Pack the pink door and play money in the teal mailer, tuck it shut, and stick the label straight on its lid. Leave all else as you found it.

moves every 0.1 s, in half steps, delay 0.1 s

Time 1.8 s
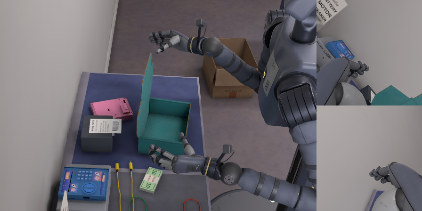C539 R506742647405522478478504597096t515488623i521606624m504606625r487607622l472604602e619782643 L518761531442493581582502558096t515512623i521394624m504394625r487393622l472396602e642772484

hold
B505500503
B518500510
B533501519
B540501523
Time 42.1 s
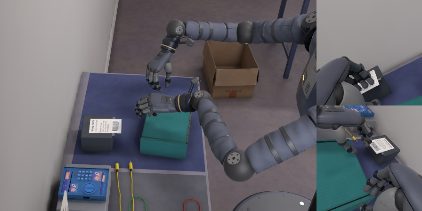C539 R516772620518596480423501436020t515530624i521565625m504565625r488565622l472567609e598741672 L498775584448583519585553501029t515474624i521431625m504430625r488430621l473428609e569748497

R502500500 L431542476481482517500
L449538479485486513500
L467528484488492509500
L486514493494496506500
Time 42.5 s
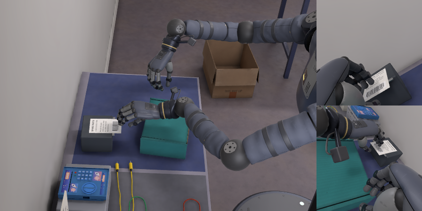C539 R517772620517597481426500433020t515530624i521565625m504565625r488565622l472567610e598741673 L482783578438578501578562503030t515476625i521431625m504431625r488430621l473428609e569748507

R500498500 L498504498
hold
hold
L494502500500500504500
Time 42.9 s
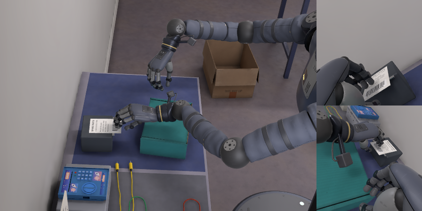C539 R517772620517597481426500433020t515530624i521565625m504565625r488565622l472567610e598740673 L480785577436576498576564503030t515476625i521431625m504431625r488430621l473428609e569748509

L488502501499500510500
L482502501499500516500
L476502499499500520500t500495500i500503500m500504500r500504500l500504500
L478504499501500518500t500494500i500504500m500505500r500505500l500505500
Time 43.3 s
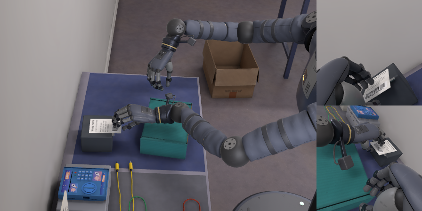C539 R517772620517597481426500433020t515530624i521565625m504565625r488565622l472567610e598740673 L477785577430572497572570503030t515476625i521431625m504431625r488430621l473428609e569749511

L486504499501500514500t500494500m500505500r500505500l500505500
L494500498t500495500i500504500m500505500r500505500l500505500
L500498498t500495500i500504500m500505500r500505500l500505500
L504496500t500495500i500504500m500505500r500505500l500505500
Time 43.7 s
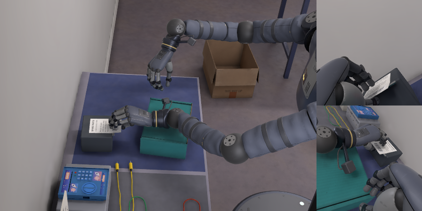C539 R517772620517597481426500433020t515530624i521565625m504565625r488565622l472567609e598740673 L474785577424564497564577503018t515469625i521435625m504437625r488437621l473434609e570749515

L504496500t500495500i500504500m500505500r500505500l500505500
L504496500t500495500i500504500m500505500r500505500l500505500
L504496500t500495500i500504500m500505500r500505500l500505500
L504496500t500495500i500504500m500505500r500505500l500505500
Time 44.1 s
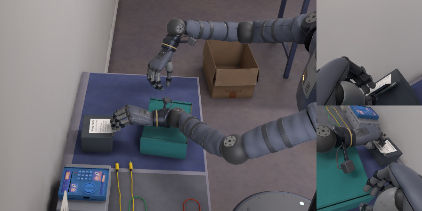C539 R517772620517597481426500433020t515530624i521565625m504565625r488565622l472567610e598740673 L474784577424564497564576503006t515463625i521440625m504443625r488443622l473441609e570749514

L504494500t500495500i500504500m500505500r500505500l500505500
L506494500i500504500m500501499r500503500
Lt500498499i500505500m500500499r500500499
L504498500t500497499i500502500m500503499r500501500l500502500
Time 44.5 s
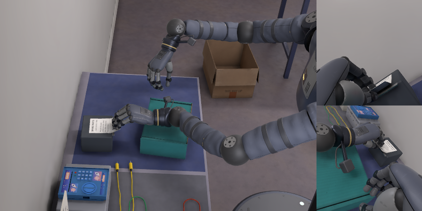C539 R517772620517597481426500433020t515530624i521565625m504565625r488565622l472567609e598740673 L475783577424564497564576503000t515460626i521445625m504446626r487449622l473446610e570749513

Lt500492497i500502499m500505499l499503500
Lt501486495i500504498m500506498r500501500
L502496500t501483494i500507497r500502499
L506482500e493490488
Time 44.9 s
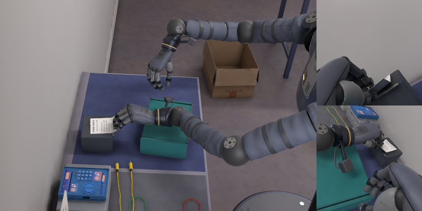C539 R517772620517597481426500433020t515530624i521565625m504565625r488565622l472567610e598740673 L476783577424564497564577503000t515458625i521445626m504447626r487449622l472449610e570749513

L512466499i499508497
L520454499500500502500m501505498
L526446501500502504500
L542442504498506506500
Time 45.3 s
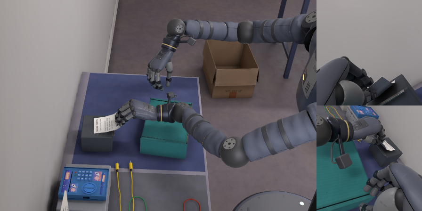C539 R517772620517597481426500433020t515530624i521565625m504565625r488565622l472567610e598740673 L478777577423564497564577503000t515457624i521445626m504447626r487450621l472450609e568748509

L561444509499508510500t501487495i500509496m500506497e498496462
L585468514499508514500e506508468
L601494519499510516500e517522477
L609508522499510516500e523530485
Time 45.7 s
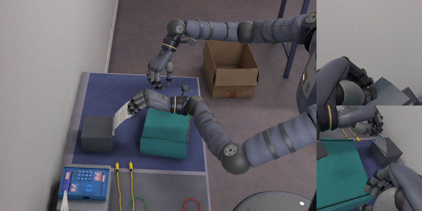C539 R517772620517597481426500433020t515530624i521565625m504565625r488565622l472567610e598741673 L491766579419558501558581499000t515457624i521446625m504447626r487450621l472450609e569747501

L609508522499510516500e524530493
L607510523499510516500e524530497
L601510523499510516500e522528501
L583508518499508512500e518522505
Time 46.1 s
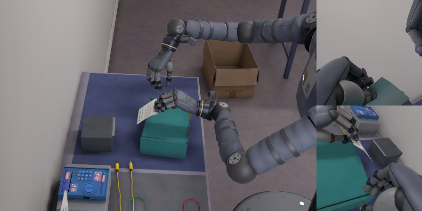C539 R517772620517597481426500433020t515530624i521565625m504565625r488565622l472567610e598741673 L514767584413548507548588494000t515457624i521446625m503447626r487451621l472450609e574754499

L557504513500506508500e512514503
L530502508500504504500
hold
L500502500
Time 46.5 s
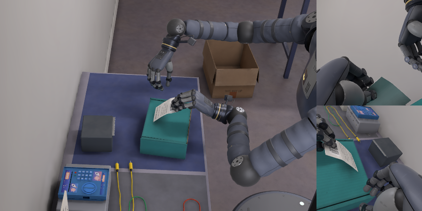C539 R517772620517597481426500433020t515530624i521565625m504565625r488565622l472567609e598741673 L527767587410542511542591491000t515457624i521446625m503447626r487451621l472450609e576757500

hold
hold
hold
L502514500490500501500
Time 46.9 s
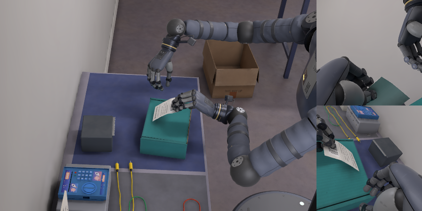C539 R517772620517597481426500433020t515530624i521565625m504565625r488565622l472567610e598741673 L527768587410542511542590491000t515457624i521446625m503447626r487451621l472450609e576757499

R500500496 L504528502482500497500
R501504480 L510532501485498489500
R500508456 L514528499493498480500
R498512428 L510522497497496474500
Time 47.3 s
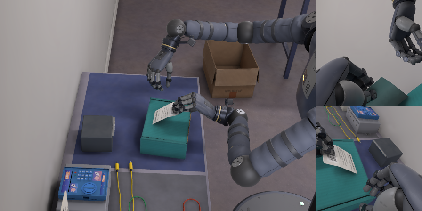C539 R517772619517597481426500433020t515530624i521565625m504565625r488565622l472567609e598741672 L529773587412546506545588483000t515457624i521446625m503447626r487451621l472450609e577758500

R497516406502500502500 L504520498496496470500e500498502
R499518396504500504500 L498518500494496466500e496494504
R499518402 L494512500494496464500t501490497i499507498m501505498e494496506
R498522428 L494508502496496464500t500497499i500502499m500502499e492496508
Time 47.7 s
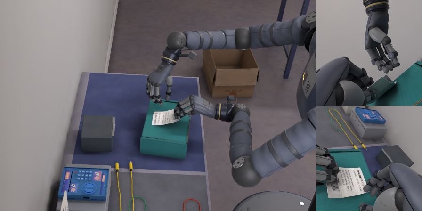C539 R517776600516597483426500433020t515530624i521565625m504565625r488565622l472567609e593744664 L530778587424565502564575482000t515457624i521446625m503447626r487451621l472450609e578758500

R498528456 L492504502496496468500t500501500i500499500m500499500r500499500l500499500
R499532480 L494500502497498480500t500502500i500498500m500497500r500497500l500497500
R500532494 Lt500503500i500497500m500496500r500496500l500496500
R500522500 Lt500504500i500496500m500495500r500495500l500495500
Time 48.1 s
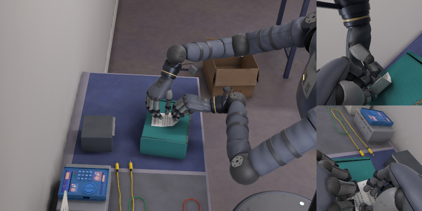C539 R516782589516597483426500433020t515530624i521565625m504565625r488565622l472567609e591747657 L529780587440580498579559482000t515458625i521444625m504446626r487449621l472449609e576758502

R502516502502500500500 L500500500500500500500t500514499i500489500m500489499r500489500l500487500
Rm500500501 Lt499514498i500492500r500488501l500489500
Lt499512498i500496500m500494500l500493500
Rr499503501 Lt498509499l500495500
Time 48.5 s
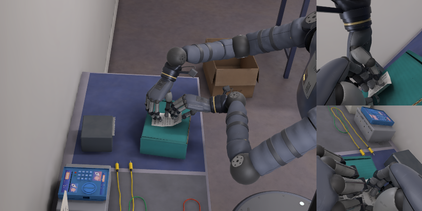C539 R516783588514598483426499433020t515529624i521565625m504564624r488563621l472567609e591748657 L529780587441580498579558482019t516470624i521435625m504436625r487438621l472437610e576757502

Rt499500500m500502502
Lt498504500r500499500
Rm500503502r499504502
Lt498501501
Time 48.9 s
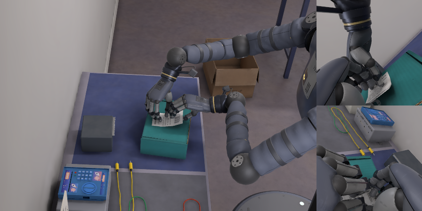C539 R516783588514598483426499433019t516529624i521565625m504562624r488563621l472567610e591748657 L529780587440580498579558482026t516476623i521435625m504434626r487435622l472432609e576757502

Rm499504502r500505502 Lt498500501
Lt499497501
Rm499505502 L500502500t501496500
Rr499505502 L510500497t501496500
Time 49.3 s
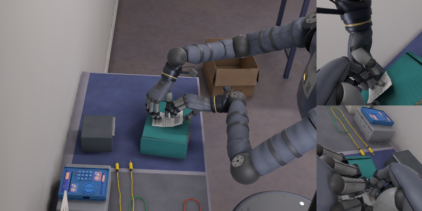C539 R516783588514598483426499433020t515529624i521565625m504563625r487564621l472567609e591748657 L530780587440580498579558482026t514476624i521435625m504434626r487434622l472432609e576757502

L524500495
Rm500505502r499506502 L530498494
L532494490
Rm500505502r500506502 L533484478
